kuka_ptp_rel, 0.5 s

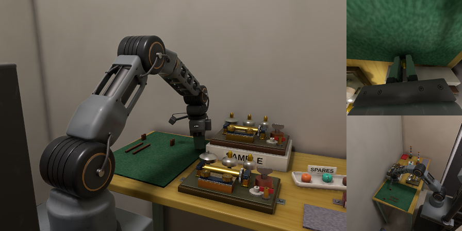R joints 4 40 83 -6 55 73, 595 -54 892, 3 -10 -99, 96 29 0, 12. Torso joints 450. Base. Camera -324 -426 1261, 86 45 -25, 46 -89 -1

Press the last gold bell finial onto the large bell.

PTP_REL {A1 2.33, A2 -10.87, A3 4.06, A4 0.99, A5 5.99, A6 -12.54}
GRIP(7.4)
